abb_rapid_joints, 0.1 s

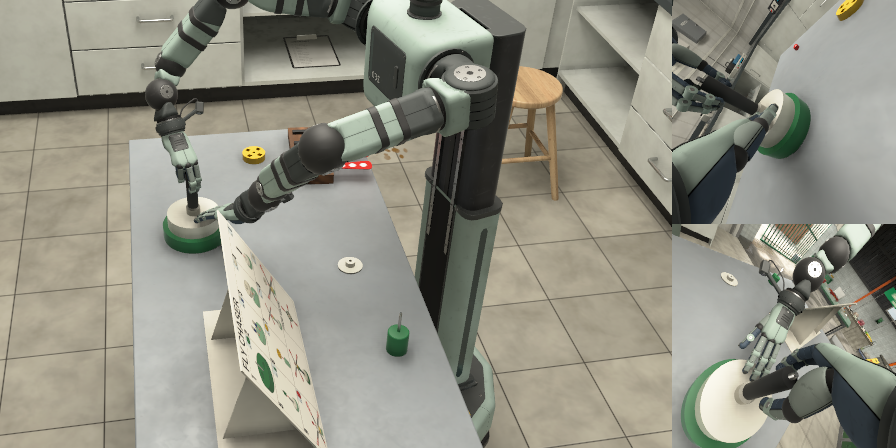R joints 108 13 -6 76 -46 -34 -81, 504 -183 150, -2 0 -100, -4 100 0, 37, tips 13 14 104, 20 64 105, 6 64 105, -9 34 55. L joints 85 3 43 87 5 17 -73, 444 -83 49, 3 -4 -100, -48 87 -5, 25, tips 47 -87 62, 23 -120 81, 3 -129 86, -15 -122 82. Torso joints 815. Base. Camera 940 1390 1292, -36 -70 -61, -90 43 4
T_ROB_R: MoveAbsJ [107.7,13.2,-5.6,76.3,-45.9,-34.4,-80.8], vmax, fine, tool0;
T_ROB_R: g_MoveTo 37.1;
T_ROB_R: Set_thumb [12.9,14.3,104.3];
T_ROB_R: Set_index [19.6,63.8,105.4];
T_ROB_R: Set_middle [5.6,64.1,104.9];
T_ROB_R: Set_ring [-8.5,33.6,55.5];
T_ROB_L: MoveAbsJ [85.1,3.1,43.5,86.7,5.2,17.3,-73.4], vmax, fine, tool0;
T_ROB_L: g_MoveTo 24.6;
T_ROB_L: Set_thumb [47.1,-87.2,62.3];
T_ROB_L: Set_index [22.5,-120.4,81.2];
T_ROB_L: Set_middle [3.4,-128.5,85.6];
T_ROB_L: Set_ring [-14.7,-121.8,81.6];
Set_torso [814.7];
Set_base [0.0,0.0,0.0];

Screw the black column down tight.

T_ROB_R: MoveAbsJ [99.1,12.0,-1.9,57.4,-54.4,-57.0,-88.9], vmax, fine, tool0;
T_ROB_R: g_MoveTo 37.2;
T_ROB_R: Set_thumb [13.2,14.2,104.3];
T_ROB_R: Set_index [19.6,63.7,105.4];
T_ROB_R: Set_middle [5.8,64.4,104.4];
T_ROB_R: Set_ring [-8.5,33.4,55.0];
T_ROB_L: MoveAbsJ [85.0,2.0,43.5,85.3,8.2,15.6,-71.9], vmax, fine, tool0;
T_ROB_L: g_MoveTo 9.9;
T_ROB_L: Set_thumb [47.0,-87.2,62.3];
T_ROB_L: Set_index [22.6,-120.2,81.4];
T_ROB_L: Set_middle [2.4,-112.6,99.1];
T_ROB_L: Set_ring [-14.6,-121.2,81.8];
Set_base [-0.2,0.0,0.0];
